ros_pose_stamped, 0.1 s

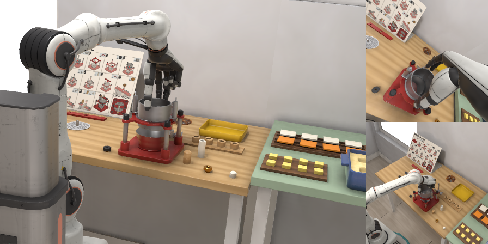R 560 -142 186, -2 0 -100, 99 -13 -2, 124, tips 21 -6 176, 34 139 178, 9 139 178, -14 57 92, -30 56 84. Base. Camera -944 -441 596, 95 13 -30, 16 -98 8
pose: {position: {x: 0.5599, y: -0.1420, z: 0.1862}, orientation: {x: -0.751, y: -0.660, z: 0.004, w: 0.007}}
gripper: {position: 0.1240}
thumb: {thumb_x: 0.0213, thumb_y: -0.0064, thumb_z: 0.1764}
index: {index_x: 0.0337, index_y: 0.1390, index_z: 0.1780}
middle: {middle_x: 0.0090, middle_y: 0.1388, middle_z: 0.1779}
ring: {ring_x: -0.0139, ring_y: 0.0572, ring_z: 0.0916}
little: {little_x: -0.0303, little_y: 0.0557, little_z: 0.0840}
base: {forward: 0.0000, left: 0.0000, turn_left: 0.000}

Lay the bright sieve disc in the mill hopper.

pose: {position: {x: 0.5605, y: -0.1419, z: 0.2157}, orientation: {x: -0.751, y: -0.660, z: 0.005, w: 0.008}}
thumb: {thumb_x: 0.0214, thumb_y: -0.0064, thumb_z: 0.1764}
index: {index_x: 0.0336, index_y: 0.1395, index_z: 0.1779}
middle: {middle_x: 0.0089, middle_y: 0.1390, middle_z: 0.1779}
ring: {ring_x: -0.0140, ring_y: 0.0574, ring_z: 0.0930}
little: {little_x: -0.0298, little_y: 0.0558, little_z: 0.0840}
